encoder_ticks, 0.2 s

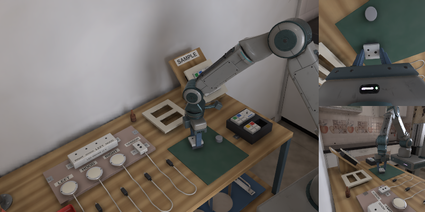R joints -2 35 28 106 -22 45 -33, 514 197 39, 0 0 -100, -96 27 0, 44. Torso joints 462. Base. Camera -208 698 886, 71 -35 -61, -51 -86 -9
2023,2441,2364,3254,1801,2560,1671,44,462,0,0,2048

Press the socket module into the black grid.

2028,2429,2371,3251,1809,2574,1665,33,462,0,0,2048
